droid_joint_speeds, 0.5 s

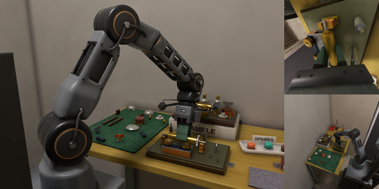R joints 28 24 106 -10 68 66, 387 -211 921, -33 -1 -94, 94 2 -34, 25. Torso joints 450. Base. Camera -324 -426 1261, 86 45 -25, 46 -89 -1

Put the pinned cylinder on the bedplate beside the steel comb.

[0.00, 0.03, 0.01, 0.00, -0.04, 0.00, 0.82, 0.000, 0.000, 0.000, 0.000]
